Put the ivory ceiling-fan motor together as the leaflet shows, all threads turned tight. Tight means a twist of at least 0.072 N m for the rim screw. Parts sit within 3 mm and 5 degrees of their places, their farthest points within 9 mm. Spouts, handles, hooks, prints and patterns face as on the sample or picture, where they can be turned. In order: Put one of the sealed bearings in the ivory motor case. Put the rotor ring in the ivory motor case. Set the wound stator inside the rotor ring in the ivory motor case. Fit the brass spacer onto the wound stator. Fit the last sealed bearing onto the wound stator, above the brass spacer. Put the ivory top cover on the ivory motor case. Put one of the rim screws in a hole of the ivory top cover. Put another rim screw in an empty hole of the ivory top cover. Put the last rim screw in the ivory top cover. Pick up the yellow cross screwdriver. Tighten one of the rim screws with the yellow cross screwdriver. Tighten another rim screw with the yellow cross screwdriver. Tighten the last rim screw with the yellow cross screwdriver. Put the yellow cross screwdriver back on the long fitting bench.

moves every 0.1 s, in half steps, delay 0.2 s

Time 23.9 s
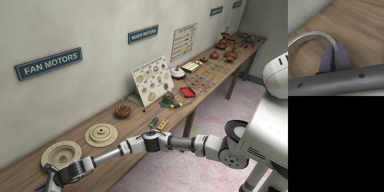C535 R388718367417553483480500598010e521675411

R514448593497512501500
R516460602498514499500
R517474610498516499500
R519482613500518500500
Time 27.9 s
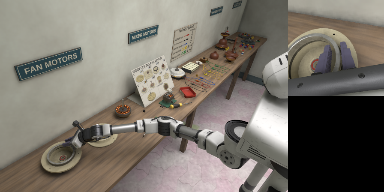C535 R400712434416552511515502599020e539676436

R499496458500500500540
R498498455500500500540
R499498456500500500540
R499502458500500500540
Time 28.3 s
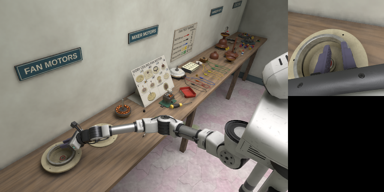C535 R400710426416552511515502599037e538675435

R500504462500500500540
R498508472500500500540
R499512485500500500530
R499518496
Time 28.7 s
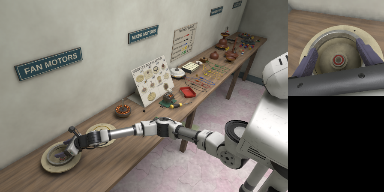C535 R399710419416552511515502599094e537677433

R500522500499500497500
R500522500499500496500
R500524500499500496500
R499534502499500496500
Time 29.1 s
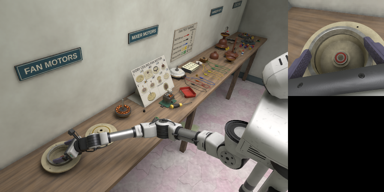C535 R399713418416553511515502599110e536678432

R499542502500500494500
R500544500499500491500
R500552500
R500554500
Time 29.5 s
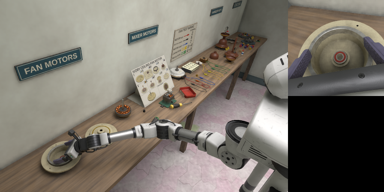C535 R399714418416553512514501599110e536679431

R500554500
hold
hold
R499540502494500492500
